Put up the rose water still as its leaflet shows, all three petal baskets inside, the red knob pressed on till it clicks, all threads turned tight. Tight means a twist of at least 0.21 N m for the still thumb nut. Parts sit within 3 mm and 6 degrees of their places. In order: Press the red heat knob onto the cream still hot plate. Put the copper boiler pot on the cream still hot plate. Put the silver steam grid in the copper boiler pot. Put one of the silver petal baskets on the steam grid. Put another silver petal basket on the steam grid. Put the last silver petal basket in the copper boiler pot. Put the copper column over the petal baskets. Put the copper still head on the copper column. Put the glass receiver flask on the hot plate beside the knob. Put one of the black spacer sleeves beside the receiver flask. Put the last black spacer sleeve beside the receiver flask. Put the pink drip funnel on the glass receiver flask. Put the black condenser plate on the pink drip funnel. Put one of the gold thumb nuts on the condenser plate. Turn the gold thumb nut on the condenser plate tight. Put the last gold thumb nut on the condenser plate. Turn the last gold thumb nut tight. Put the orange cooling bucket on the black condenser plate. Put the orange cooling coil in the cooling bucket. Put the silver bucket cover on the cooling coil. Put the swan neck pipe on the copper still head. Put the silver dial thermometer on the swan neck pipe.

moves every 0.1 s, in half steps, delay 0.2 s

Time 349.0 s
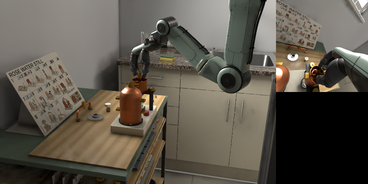C520 R503603617495600503436494576028t519533649i531579650m509580650r487549580e588587546

R500482500
R500492500
hold
hold
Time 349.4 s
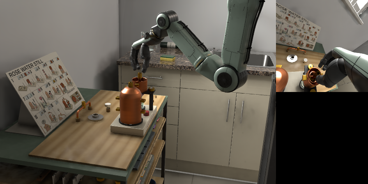C520 R503597617495600503436494576028t519533649i531579650m509580650r487549580e585587549

Rt500499500i500502500m500499499
Rt500490502i499513503m499490493
Rt499473502i496530502m498478474
Rt500462500i493536500m499476455
R500498500t501464497i494532496m500483454
Rt501478496i493518495m501495467
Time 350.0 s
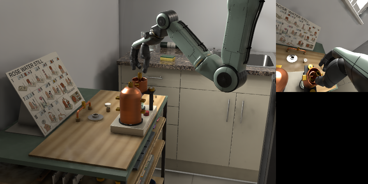C520 R503597617495600503436495576033t519528650i530587652m508574646r487549580e585587549

Ri495508497
Rm500500494
Rm500500497
hold
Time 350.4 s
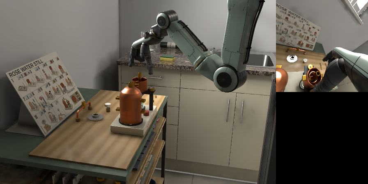C520 R503596617495600503436494576079t520489648i522622650m507553594r487549580e585587549

hold
R495490498500502500500t500508501i500496501
R486480497500506500500t500511501i500493501
R470486495500514500500t500514501i500491501
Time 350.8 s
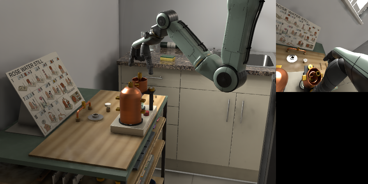C520 R503596617495600503436495576082t520487648i520625648m508553589r487549580e585587549

R452500494499522498500t499512500i499492499
R435518490499528498500t499511500i499496498
R426534487499532498500t500510499
R423548486499534498500t500510493i500497499
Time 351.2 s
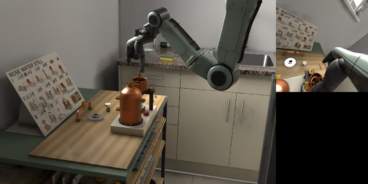C520 R497594616496600503444495583061t520502649i520612652m508553589r487549580e579586552

R420558485500534500500t501512485i500493500
R423564486500534500500t502510483i500490496
R426568487500534500500i501489490
R431570489500530500500t502504493i502490485
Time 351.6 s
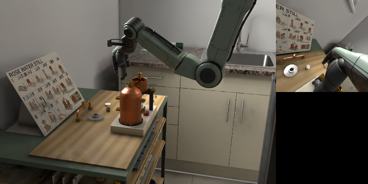C520 R478606613498600503470496595041t520518639i519605650m508553589r487549580e568584554

R437572489498526501500t501505497i503491485
R446572489498524501500i502491490
R451572492500522500500t500503499i499500503r500500499
R458572493498520501500t499497500i499501499r500499500
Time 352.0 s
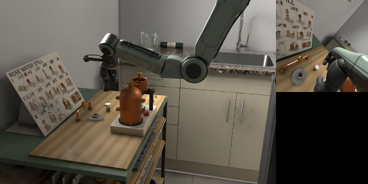C520 R463622610500600503492497600028t522525629i522590633m508553589r487549580e554580556

R465572495498516501500t500499500i501498498
R477566496501510502500t500501500i501498495
R486556497501506502500i500497499
R493542499t500503499i500498499r500501499
